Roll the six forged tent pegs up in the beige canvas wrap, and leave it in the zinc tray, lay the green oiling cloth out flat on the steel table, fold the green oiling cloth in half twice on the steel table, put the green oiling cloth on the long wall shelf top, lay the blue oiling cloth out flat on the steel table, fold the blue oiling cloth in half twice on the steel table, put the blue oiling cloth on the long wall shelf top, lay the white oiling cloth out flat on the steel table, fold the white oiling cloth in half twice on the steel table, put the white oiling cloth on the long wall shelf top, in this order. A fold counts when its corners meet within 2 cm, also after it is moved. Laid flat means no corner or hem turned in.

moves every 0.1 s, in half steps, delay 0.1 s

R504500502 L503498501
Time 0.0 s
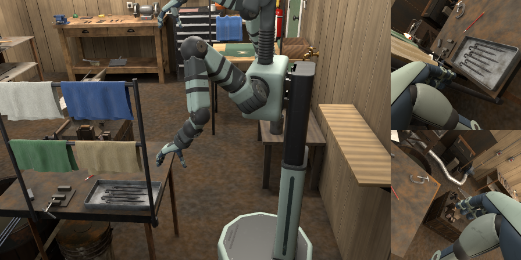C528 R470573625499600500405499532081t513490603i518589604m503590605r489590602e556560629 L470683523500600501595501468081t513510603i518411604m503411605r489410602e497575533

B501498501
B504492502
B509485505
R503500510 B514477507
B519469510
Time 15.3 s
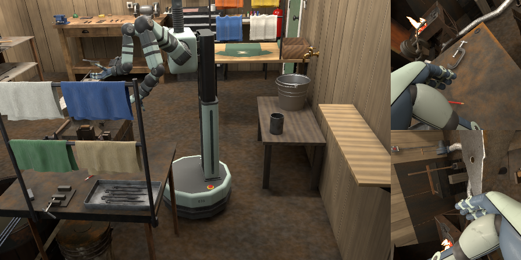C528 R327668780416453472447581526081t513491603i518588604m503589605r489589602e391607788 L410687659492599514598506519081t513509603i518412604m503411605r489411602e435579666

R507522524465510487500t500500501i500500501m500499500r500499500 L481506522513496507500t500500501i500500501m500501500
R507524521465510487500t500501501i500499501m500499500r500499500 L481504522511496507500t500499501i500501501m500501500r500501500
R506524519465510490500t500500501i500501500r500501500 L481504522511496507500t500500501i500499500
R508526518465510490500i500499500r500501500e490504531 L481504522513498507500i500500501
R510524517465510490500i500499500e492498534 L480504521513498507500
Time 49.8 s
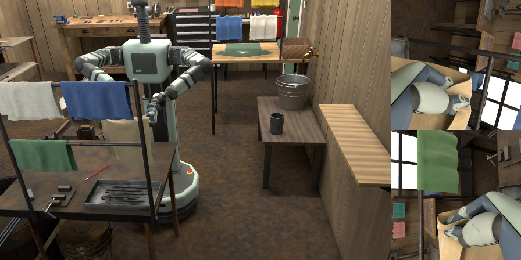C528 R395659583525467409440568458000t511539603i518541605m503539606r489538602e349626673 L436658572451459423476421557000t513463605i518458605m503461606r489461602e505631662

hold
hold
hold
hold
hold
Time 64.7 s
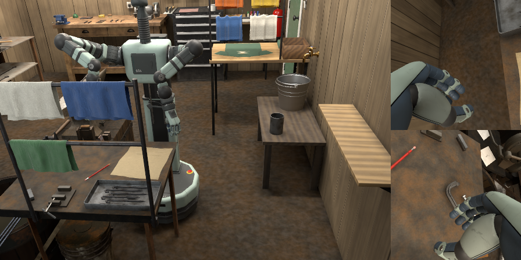C528 R352694659517597516433523430040t512513604i518565605m503565605r489565602e320602699 L461699615486597520447476581019t513476604i518445605m504445605r489445602e494609663

R488484495488466507500 L498492476486532496500
R489486497488466507500 L498494476486530496500
R489486497487466505500 L496494477486530496500
R489486497489466504500 L495494475488532495500
R489486497488466507500e460530543 L495494475488532495500e514508501
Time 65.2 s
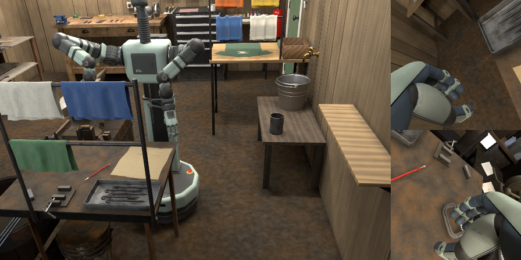C528 R348690658507599509457511410040t512513604i518565605m503565605r489565602e313603708 L460698608495599510472489595019t513476604i518445605m504445605r489445602e496608664

R489488497488466507500e460534543 L494496478487530498500
R491490496490470506500 L496498481489528497500
R494490497490474503500 L496498484491524496500
R496494500494482501500 L499498489493516499500
R497496502497488502500 L500498496496510500500
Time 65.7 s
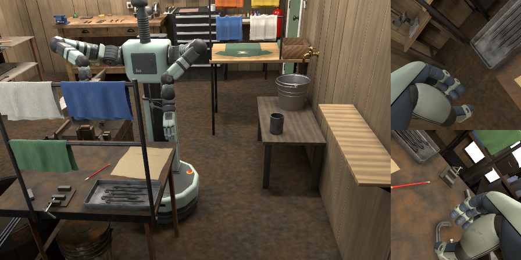C528 R345687656501600500483501402040t512513604i518565605m503565605r489565602e303610719 L458697602500600501497499600019t513476604i518445605m504445605r489445602e499609665

R501498502
L500500500
hold
hold
hold
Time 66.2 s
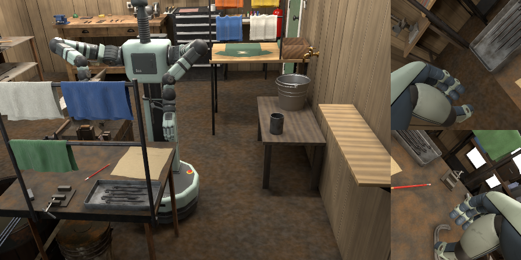C528 R345687656500600500486500401040t512513604i518565605m503565605r489565602e302612722 L458697601500600500500500600019t513476604i518445605m504445605r489445602e500609665

L502498503 B506495497
B517487491
B530478485
B539472481
B545467478
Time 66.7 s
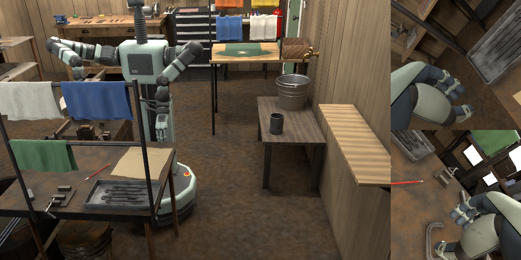C528 R335686652499600499483499401040t512513604i518565605m503565605r489565602e296612719 L447697593499600500503500600019t513476604i518445605m504445605r489445602e492609657

B546465477
B543467479
B538472481
B529479485
B518487491
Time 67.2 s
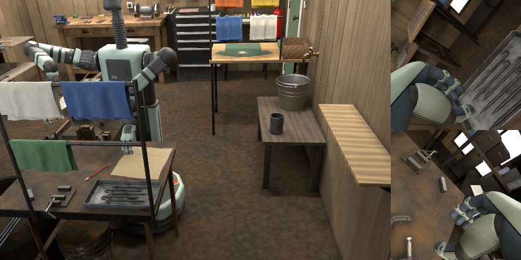C528 R304687637500600500475500403040t512513604i518565605m503565605r489565602e270612708 L411697570500600500511500599019t513476604i518445605m504445605r489445602e460609629

hold
hold
R507494505
hold
hold
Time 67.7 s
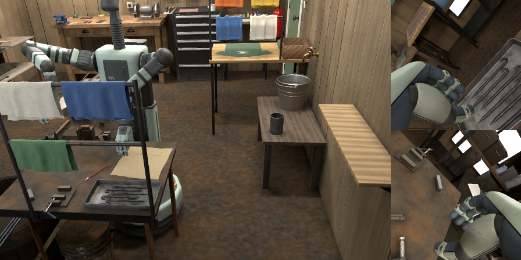C528 R304686637500600499475499403040t512513604i518565605m503565605r489565602e268612707 L410697570500600500511500599019t513476604i518445605m504445605r489445602e459609628

hold
hold
hold
hold
hold
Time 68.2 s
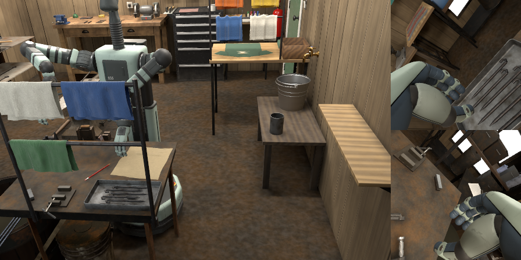C528 R303687637500600500475500403040t512513604i518565605m503565605r489565602e268612707 L409697569500600500511500599019t513476604i518445605m504445605r489445602e458609628

R501502502 L501502502
R500512500e501512497 L500512500e496514498
R501526502e501528497 L501526502e497530499
R501540502e501540497 L501540502e497544499
R501550502e500546496 L501550502e496550498
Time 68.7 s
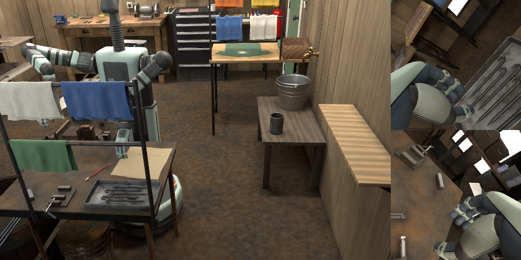C528 R303693637500600500475500403040t512513604i518565605m503565605r489565602e268617707 L409703569500600500511500599019t513476604i518445605m504445605r489445602e458614628

R501550502e499546494 L501552502e495550496
R503542501e500542496 L501542502e496544498
R503538501e501540497 L501538502e497542499
R502538503e501540497 L502538503e499544498
R501534502e502538499 L501536502e499540498
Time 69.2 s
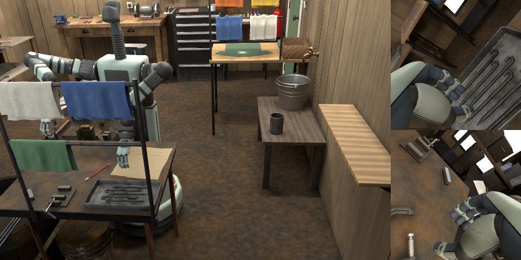C528 R303704637500600500475500403040t512513604i518565605m503565605r489565602e268627707 L409714569500600500511500599019t513476604i518445605m504445605r489445602e458624627

R501524502e501534502 L501524502e499534503
hold
hold
hold
hold
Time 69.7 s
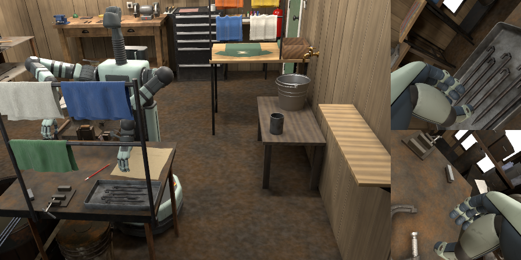C528 R303708637500600500475500403040t512513604i518565605m503565605r489565602e268633707 L409718569500600500511500599019t513476604i518445605m504445605r489445602e458630628

hold
L501502493
L499504482498500501500t500499500
L497510467496500500500t500496499i500502500m500501500
L496516452496500500500t500499500i500501500r500501500
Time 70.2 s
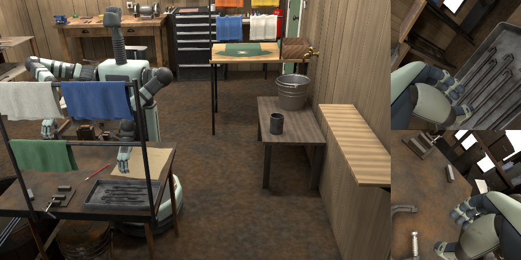C528 R303708637500600500475500403040t512513604i518565605m503565605r489565602e268633707 L409719566500600499511501599018t513476604i518445605m504445605r489445602e457631627

L495524443496500500500t500497500i500501500
L495532443494500501500t500501500
L495540447491500500500
L498544455491500500500t500501500m500501500
L497546467494500501500
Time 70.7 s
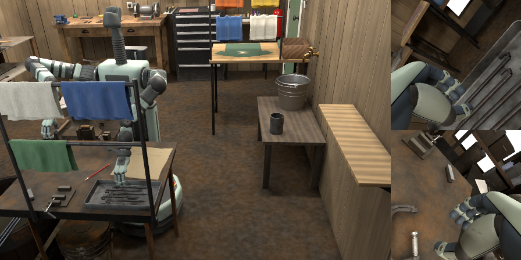C528 R303708637500600500475500403040t512513604i518565605m503565605r489565602e268633707 L407729550500600494511506599016t513475604i518447605m504446605r489446602e448642622

L497548474496500500500
L499548482
L500548488498500501500
L502536495
L502522499
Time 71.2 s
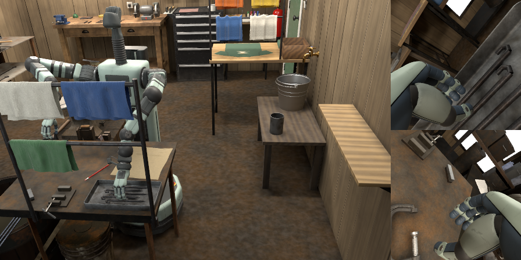C528 R303708637500600500475500403040t512513604i518565605m503565605r489565602e268633707 L406741545499600492511508599016t513475604i518447605m504447605r489446602e443653621

L501508502
hold
L501498502
hold
hold
hold
L503498501
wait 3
L504502502
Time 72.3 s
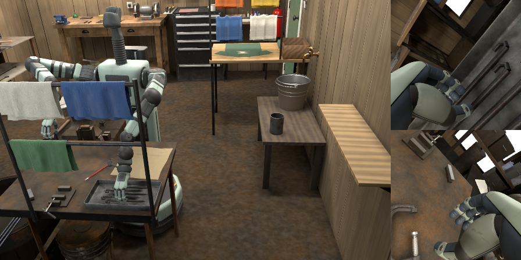C528 R303708637500600500475500403040t512513604i518565605m503565605r489565602e268633707 L407742545499600492511509599016t513475604i518447605m504447605r489446602e442654621

L502506503
L502512503
L500516504
L502514503
L501508502498500501500
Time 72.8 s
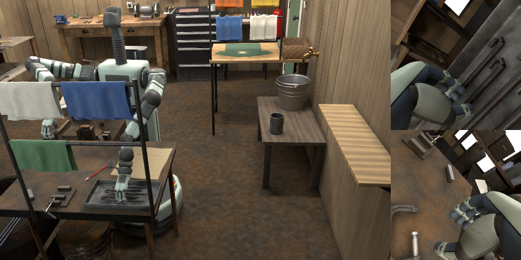C528 R303708637500600500475500403040t512513604i518565605m503565605r489565602e268633707 L407745545499600492511508599015t513475604i518447605m504448605r489446602e442656621

hold
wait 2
Lm500501500r500501500
Lt500497500i500504500m500504500r500505500
Lm500505500
Lt500497500i500504500m500505500r500505500
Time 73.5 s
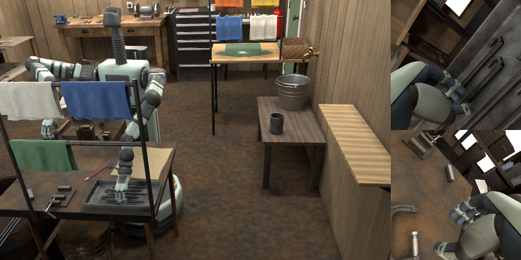C528 R303708637500600500475500403040t512513604i518565605m503565605r489565602e268633707 L406745545499600491511509599011t512473604i518449605m504451605r489450602e442657621

Lt500496500i500505500m500505500r500505500
Lm500505500r500505500
Lt500498500i500505500m500501500r500506500
Lt500501500i500505500m500499499
Lt501494498i500503498m500503498r500504500
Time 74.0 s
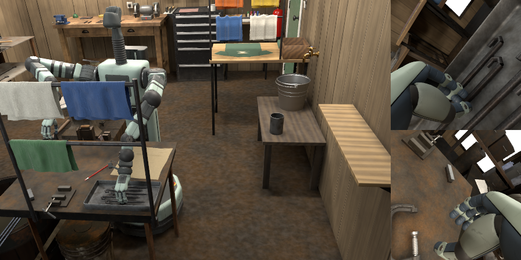C528 R303708637500600500475500403040t512513604i518565605m503565605r489565602e268633707 L406745545499600491511509599006t512472605i518455606m504454605r489457603e442657621

Lt501491498r501502499
Li500502498r501502499
Lm500502500
hold
Lm500503499
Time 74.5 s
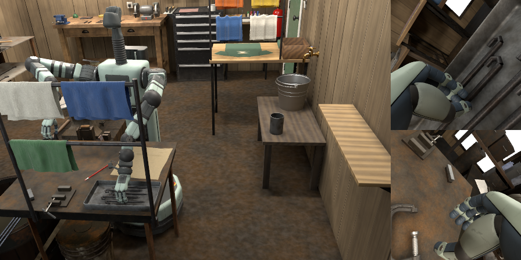C528 R303708637500600500475500403040t512513604i518565605m503565605r489565602e268633707 L406745545499600491511509599004t513471605i518455605m503455605r490457603e442657621

hold
hold
L502502503
L502498503
L502490503
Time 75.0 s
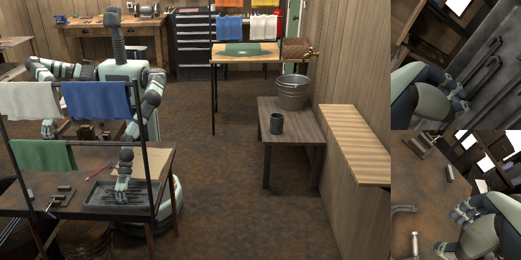C528 R303708637500600500475500403040t512513604i518565605m503565605r489565602e268633707 L406745545499600491511509599003t513471605i518455605m503455605r490457603e442656621

L502478503502498499500
L502470503
L501468506t500496499i499503500m500501500
L503468510t500496498i499504499m500501500
L502468512t500501501i500500501m500501501r500499500e518482504
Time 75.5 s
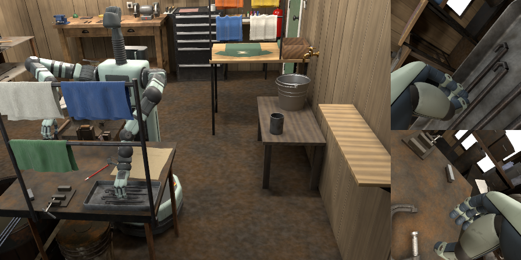C528 R303708637500600500475500403040t512513604i518565605m503565605r489565602e268633707 L407739546500600492511508599000t513465603i517456605m503458604r490459602e443652621

L501470513t500499502i500502501e515484503
L503476514t500498501
L502482512t500498499i500504499
L502490508t501493497i500505498m500502499
Lt501496498i500502499m500501499
